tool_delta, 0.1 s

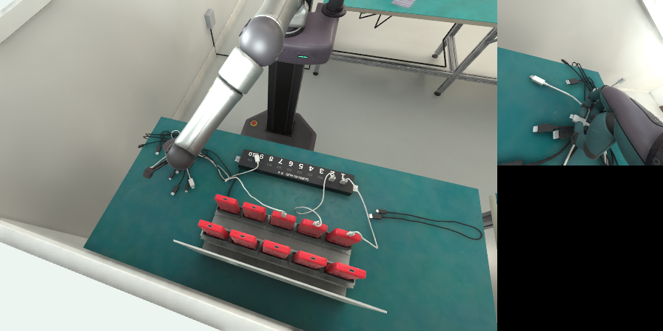R -306 732 403, -6 100 6, -57 -8 82, 2, tips 17 34 107, 19 57 108, 7 45 63, -10 42 56, -22 41 51. Base. Camera 754, -5 89 45, 100 6 0

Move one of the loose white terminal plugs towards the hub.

R503477493500502474498t501509495i502490495m500500500r500500500l500500500 B500500500
